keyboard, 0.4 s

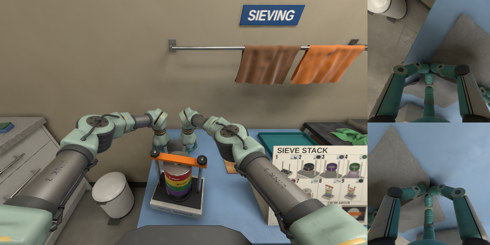R 23 591 526, 1 100 0, 55 0 -84, 7, tips 0 -15 142, 8 5 140, -9 5 140. L -121 590 517, -1 100 0, 46 0 89, 4, tips 0 13 141, 7 -3 139, -9 -4 140. Base. Head 0 36. Camera 1402, 0 59 81, 100 0 0

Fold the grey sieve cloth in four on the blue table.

R> a2 f4 x7 thumb 0 4 0 index -3 -1 0 middle 3 -1 0 L> d2 f2 x4 thumb 0 -5 0 index -3 3 0 middle 4 2 0
